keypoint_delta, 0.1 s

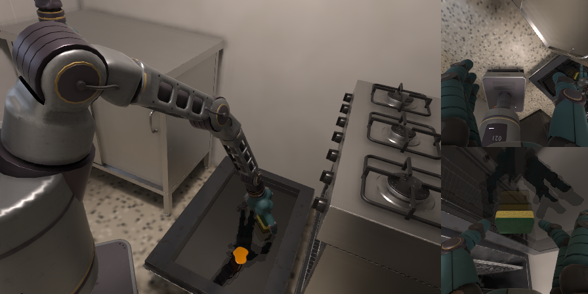R 326 1168 1026, 36 92 15, -35 -1 94, 130, tips 0 -81 232, 37 160 210, 0 78 234, -37 164 206. L -554 534 1083, 0 100 0, 94 0 34, 202, tips 0 120 232, 37 -117 234, 0 -117 234, -37 -117 234. Camera 1386, 5 58 81, 100 -8 0

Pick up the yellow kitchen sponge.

R498499500502499497499499505t500500500i500505496m500501500r500500500 L500500500500500500500500500
